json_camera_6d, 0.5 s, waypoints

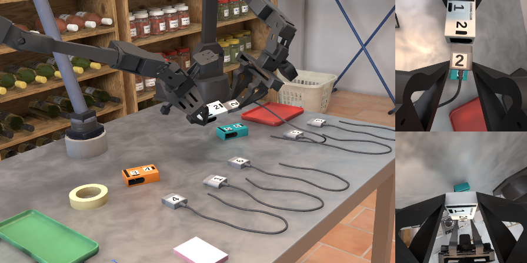R 5 -37 1202, 44 50 75, -49 -57 66, 44. L 102 -76 1246, -50 81 31, -48 -56 68, 34. Camera 1268, -5 -94 -35
{"right": {"position": [0.005, -0.037, 1.202], "rotation": [-0.753, 0.658, 0.004, -0.491, -0.566, 0.662], "gripper": 0.044}, "left": {"position": [0.102, -0.076, 1.246], "rotation": [-0.720, -0.193, -0.666, -0.478, -0.558, 0.679], "gripper": 0.034}}

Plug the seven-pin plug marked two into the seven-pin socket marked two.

{"right": {"position": [0.004, -0.037, 1.202], "rotation": [-0.753, 0.658, 0.004, -0.490, -0.566, 0.663], "gripper": 0.041}, "left": {"position": [0.100, -0.075, 1.247], "rotation": [-0.718, -0.193, -0.668, -0.479, -0.559, 0.677], "gripper": 0.029}}
